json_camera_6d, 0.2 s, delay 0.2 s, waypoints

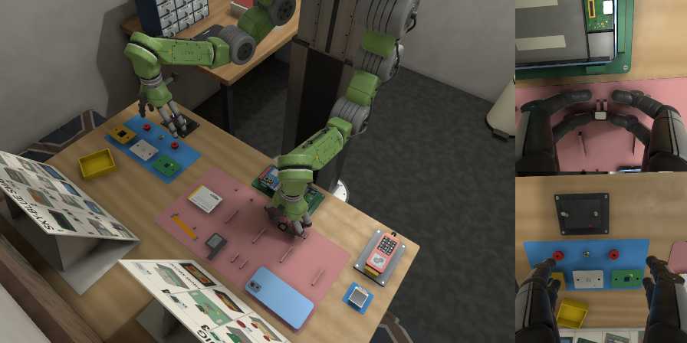R -299 -159 1118, -1 62 79, 79 49 -37, 126, tips 18 -74 147, 18 74 147, -18 74 147, -18 -74 147. L 83 150 1015, -1 62 79, 73 54 -42, 24, tips 19 21 130, 18 -20 131, -18 -20 130, -18 20 130. Base. Camera 889, 1 -62 -79
{"right": {"position": [-0.299, -0.159, 1.118], "rotation": [0.613, -0.616, 0.495, 0.790, 0.488, -0.371], "gripper": 0.126, "thumb": [0.018, -0.074, 0.147], "index": [0.018, 0.074, 0.147], "middle": [-0.018, 0.074, 0.147], "ring": [-0.018, -0.074, 0.147]}, "left": {"position": [0.083, 0.150, 1.015], "rotation": [0.683, -0.569, 0.458, 0.731, 0.542, -0.415], "gripper": 0.024, "thumb": [0.019, 0.021, 0.130], "index": [0.018, -0.020, 0.131], "middle": [-0.018, -0.020, 0.130], "ring": [-0.018, 0.020, 0.130]}, "base": [0.000, 0.000, 0.000]}

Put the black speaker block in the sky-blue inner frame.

{"right": {"position": [-0.299, -0.159, 1.118], "rotation": [0.613, -0.616, 0.496, 0.790, 0.488, -0.371], "gripper": 0.126, "thumb": [0.018, -0.074, 0.147], "index": [0.018, 0.074, 0.147], "middle": [-0.018, 0.074, 0.147], "ring": [-0.018, -0.074, 0.147]}, "left": {"position": [0.083, 0.150, 1.015], "rotation": [0.683, -0.567, 0.462, 0.731, 0.542, -0.415], "gripper": 0.016, "thumb": [0.019, 0.017, 0.129], "index": [0.018, -0.015, 0.131], "middle": [-0.018, -0.015, 0.130], "ring": [-0.018, 0.015, 0.130]}, "base": [0.000, 0.000, 0.001]}
